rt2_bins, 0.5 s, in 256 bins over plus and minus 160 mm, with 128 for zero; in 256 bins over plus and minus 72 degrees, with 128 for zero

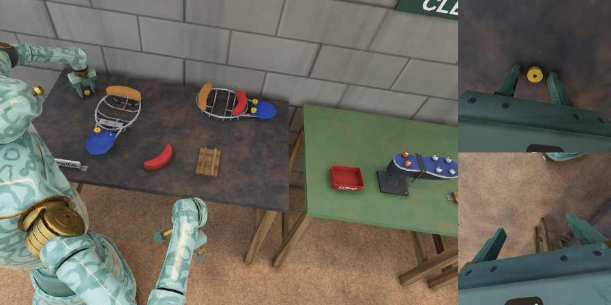R 339 -378 206, 0 0 -100, -1 100 0, 110. L 420 570 15, -1 0 -100, 100 1 -1, 50. Base. Camera 112 -686 1218, 43 40 -81, 78 -62 11

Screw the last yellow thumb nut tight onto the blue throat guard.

0 128 128 128 128 128 128 0 128 128 127 128 128 128 221 128 128 128
